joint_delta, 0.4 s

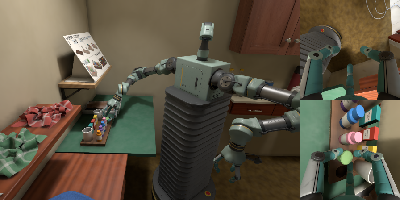R joints 30 67 -49 112 56 -59 117, 518 -372 870, 62 9 -78, 51 -80 31, 34, tips 0 -29 146, 16 9 144, -24 14 146. L joints 23 96 -51 138 95 -79 -50, 245 416 905, 0 0 -100, 50 87 0, 60, tips 0 38 146, 33 -19 146, -33 -19 146. Torso joints 411. Base. Camera 857 648 1511, -52 -74 -43, -82 57 4

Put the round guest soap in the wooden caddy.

R497497499492496508494485t500505499i500500500m504493498 L500500500500500500500499t500500500i500500500m500500500 B500500500
